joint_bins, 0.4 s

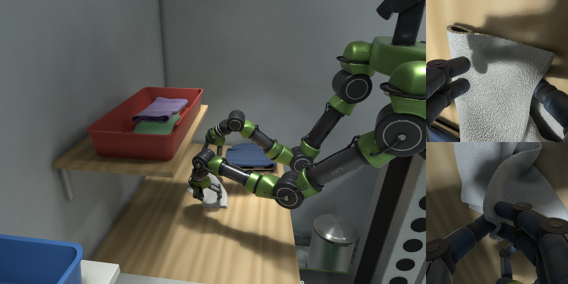R joints -4 19 110 -11 -78 -167, 645 -200 158, 21 0 -98, -96 18 -20, 0, tips 0 -8 146, 12 6 148, -12 4 147. L joints -22 37 63 5 -78 -148, 623 -68 38, -36 -30 -88, 92 3 -39, 52, tips 0 35 146, 12 -33 146, -12 -34 146. Torso joints 540. Base. Camera 469 963 806, 13 -89 -43, -99 -14 0

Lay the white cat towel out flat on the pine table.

128 128 128 128 128 128 0 128 128 128 128 128 128 128 128 128 129 127 130 129 127 127 106 128 128 128 128 128 128 128 128 128 128 128 128 128
